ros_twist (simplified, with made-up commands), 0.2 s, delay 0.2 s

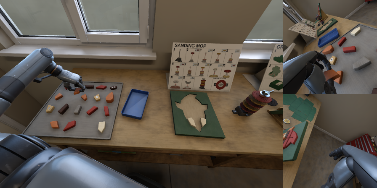R 488 -586 1182, -12 21 -97, -13 -97 -19, 96, tips 17 -13 122, 29 106 123, 6 107 125, -18 107 121. L 409 553 857, 0 1 -100, -43 90 1, 12, tips 17 -26 108, 26 -64 109, 6 -45 64, -14 -42 57. Base. Head 22 48. Camera 123 30 1342, 62 25 -74, 37 -93 0

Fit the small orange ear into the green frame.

right_twist: {linear: {x: 0.000, y: 0.000, z: 0.000}, angular: {x: 0.00, y: 0.00, z: 0.00}}
right_gripper: {position: 0.096}
right_thumb: {thumb_x: 0.000, thumb_y: 0.000, thumb_z: 0.000}
right_index: {index_x: 0.000, index_y: 0.000, index_z: 0.000}
right_middle: {middle_x: 0.000, middle_y: 0.000, middle_z: 0.000}
right_ring: {ring_x: 0.000, ring_y: 0.000, ring_z: 0.000}
left_twist: {linear: {x: 0.081, y: -0.254, z: 0.001}, angular: {x: 0.00, y: 0.00, z: -0.05}}
left_gripper: {position: 0.000}
left_thumb: {thumb_x: 0.000, thumb_y: 0.000, thumb_z: 0.000}
left_index: {index_x: 0.000, index_y: 0.000, index_z: 0.000}
left_middle: {middle_x: 0.000, middle_y: 0.000, middle_z: 0.000}
left_ring: {ring_x: 0.000, ring_y: 0.000, ring_z: 0.000}
cmd_vel: {linear: {x: 0.000, y: 0.000}, angular: {z: 0.00}}
head: {pan: 0.00, tilt: 0.00}
